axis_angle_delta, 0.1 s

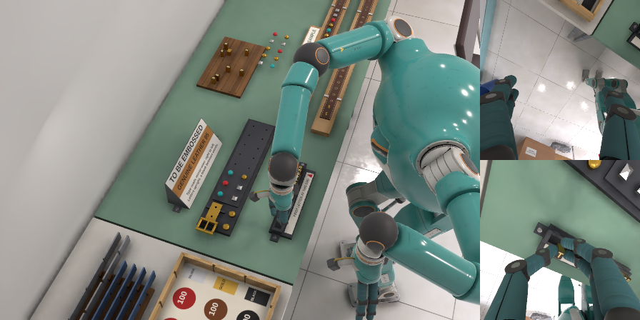R 457 185 64, -1 -4 -100, 14 -99 4, 5, tips 0 -12 145, 12 9 146, -12 12 147. L 330 480 234, 0 0 -100, 0 -100 0, 126, tips 0 75 145, 12 -74 147, -12 -74 147. Base. Camera 634 978 1394, -5 -60 -80, -100 9 0

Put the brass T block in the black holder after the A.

right position: 0.2 -0.2 -0.6; rotation: -0.68 0.70 0.22 2.3; gripper: 0.0; thumb: 0.0 0.3 -0.1; index: 0.0 0.0 0.0; middle: 0.0 -0.3 -0.1
left position: 0.0 0.0 0.0
base: 0.0 0.0 0.0
